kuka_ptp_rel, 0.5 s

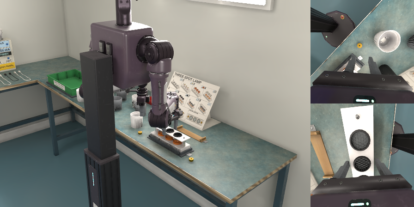R joints -4 5 -35 92 -18 -86 -37, 341 -13 90, 0 0 -100, -100 -1 0, 79. L joints -25 -4 6 116 -45 -91 -11, 305 199 141, 0 0 -100, 74 67 0, 38. Torso joints 944. Base. Camera -851 -1292 1018, 59 70 -40, 76 -64 0

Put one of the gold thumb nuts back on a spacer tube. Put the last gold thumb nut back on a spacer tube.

R: PTP_REL {A1 -3.45, A2 -0.29, A3 4.27, A4 7.25, A5 -2.86, A6 -4.84, A7 -3.21}
L: PTP_REL {A1 -4.42, A2 5.59, A3 -7.27, A4 0.83, A5 23.38, A6 3.99, A7 35.28}
